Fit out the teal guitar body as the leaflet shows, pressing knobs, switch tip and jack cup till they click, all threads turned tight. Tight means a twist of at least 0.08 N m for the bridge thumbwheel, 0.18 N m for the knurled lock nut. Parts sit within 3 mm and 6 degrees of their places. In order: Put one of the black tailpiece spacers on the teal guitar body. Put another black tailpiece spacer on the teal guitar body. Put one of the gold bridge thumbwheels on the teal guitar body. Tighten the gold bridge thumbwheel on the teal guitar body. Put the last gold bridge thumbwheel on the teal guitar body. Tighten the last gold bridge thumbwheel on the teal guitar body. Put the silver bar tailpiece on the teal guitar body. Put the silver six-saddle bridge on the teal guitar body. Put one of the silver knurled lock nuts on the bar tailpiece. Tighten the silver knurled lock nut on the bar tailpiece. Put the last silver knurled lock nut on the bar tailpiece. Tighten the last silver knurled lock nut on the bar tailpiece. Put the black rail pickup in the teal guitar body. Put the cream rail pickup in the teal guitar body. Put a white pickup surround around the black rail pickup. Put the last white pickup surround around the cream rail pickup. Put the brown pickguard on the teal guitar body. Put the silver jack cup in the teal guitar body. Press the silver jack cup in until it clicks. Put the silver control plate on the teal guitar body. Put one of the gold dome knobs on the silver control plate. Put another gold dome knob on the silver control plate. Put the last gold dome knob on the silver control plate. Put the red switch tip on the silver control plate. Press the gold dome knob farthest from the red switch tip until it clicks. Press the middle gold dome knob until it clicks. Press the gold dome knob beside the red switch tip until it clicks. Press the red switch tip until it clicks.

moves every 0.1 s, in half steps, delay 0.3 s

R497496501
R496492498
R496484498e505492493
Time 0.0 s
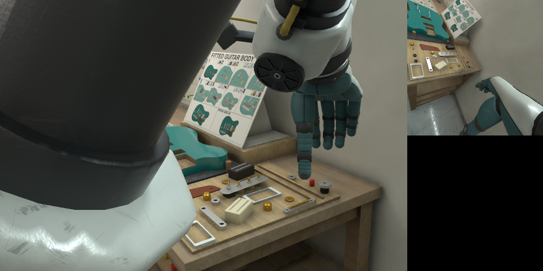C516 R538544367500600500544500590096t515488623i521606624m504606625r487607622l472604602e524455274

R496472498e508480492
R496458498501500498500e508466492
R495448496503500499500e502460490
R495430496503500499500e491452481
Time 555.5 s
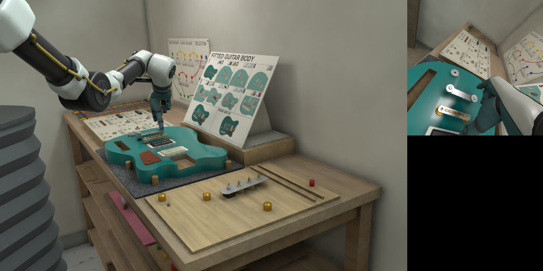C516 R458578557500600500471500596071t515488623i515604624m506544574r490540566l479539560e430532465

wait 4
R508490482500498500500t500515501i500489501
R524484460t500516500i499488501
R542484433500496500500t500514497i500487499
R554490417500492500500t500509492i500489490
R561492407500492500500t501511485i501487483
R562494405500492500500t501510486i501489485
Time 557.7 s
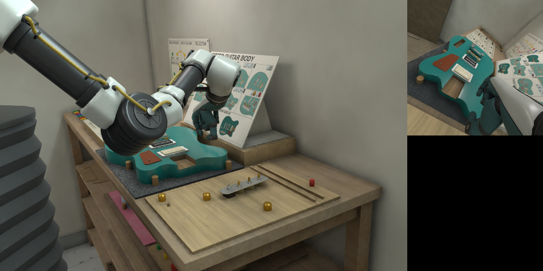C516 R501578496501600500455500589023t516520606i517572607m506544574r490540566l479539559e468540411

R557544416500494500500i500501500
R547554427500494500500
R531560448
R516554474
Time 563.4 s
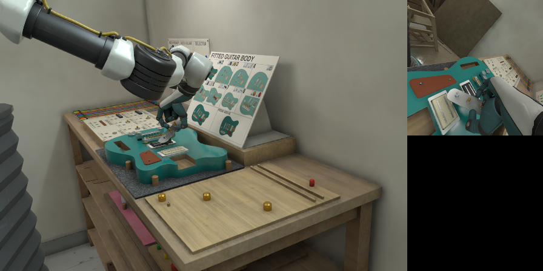C516 R465579537500600500412500548017t517524607i518568609m506545563r490542556l479541551e468521451

B500510545
B500507534
B500504522
B500502510
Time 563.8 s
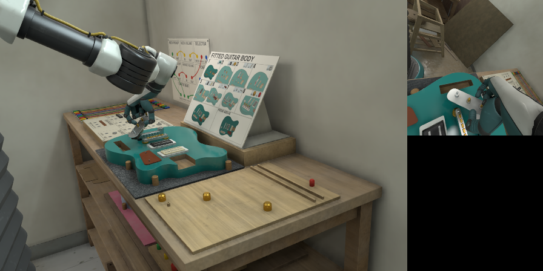C516 R439579553500600500405500533017t517524607i518568609m506545563r490542556l479541551e456521469

hold
hold
hold
hold
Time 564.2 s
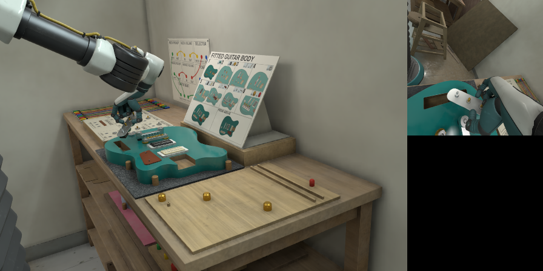C516 R433579556500600500404500529017t517524607i518568609m506545563r490542556l479541551e453521473

hold
R493494490500484500500
R490492483500470500500
R486494476500462500500
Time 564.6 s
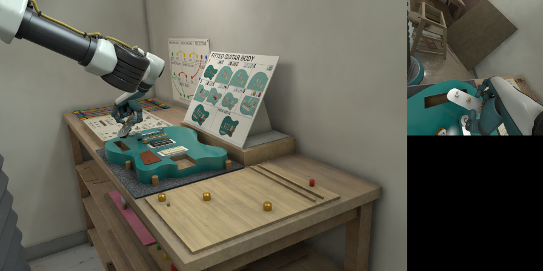C516 R433579556500600500404500529017t517524607i518568609m506545563r490542556l479541551e453521473

R487496475500460500500
R486498476500460500500
R488500477500460500500
R486504476500460500500
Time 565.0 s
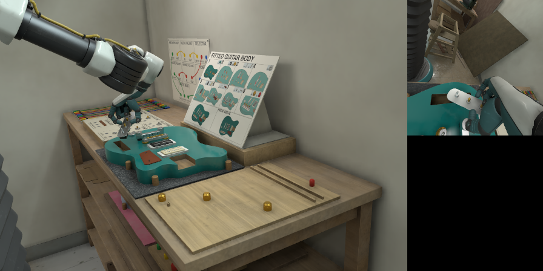C516 R431578553500600500400500508017t517524607i518568609m506545563r490542556l479541551e451522474

R488506477498460499500
R486512476498460499500
R488522477500462500500
R489534480501470498500
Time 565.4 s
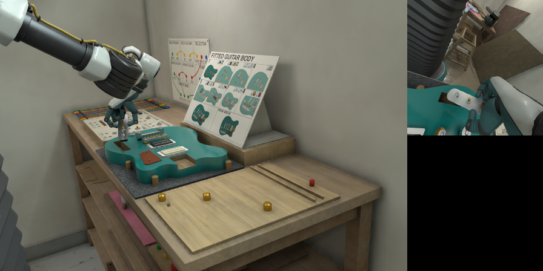C516 R429579548500600501402500479017t517524607i518568609m506545563r490542556l479541551e447525477

R493540486501478498500
R495528491
hold
hold
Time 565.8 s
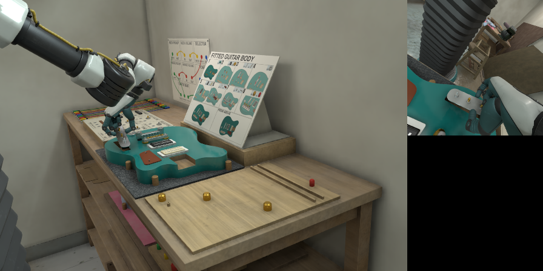C516 R427587544500600501411500454017t517524607i518568609m506545563r490542556l479541551e439531480

hold
hold
hold
hold
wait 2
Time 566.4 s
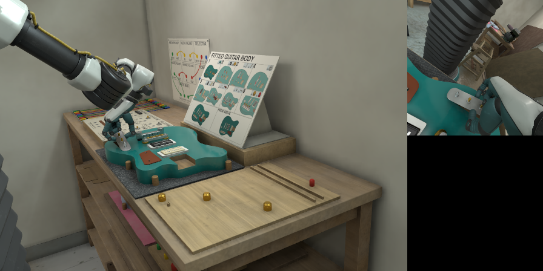C516 R427588544500600501412500453017t517524607i518568609m506545563r490542556l479541551e438532480

hold
R497496497 B500498501
R494496493 B500496503
R495496491 B499494504
R494498489500502500500 B499493505
R493496486500504500500 B499491506
R492496483 B500490508
R490494483500504500500 B499488509
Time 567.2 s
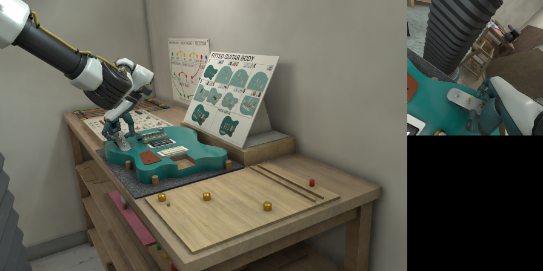C516 R427589544500600501412500453017t517524607i518568609m506545563r490542556l479541551e441532480

R487496481 B499487509
R487496479500504500500 B499486510
R487496479500504500500 B499485511
R487496479500506500500 B499484511
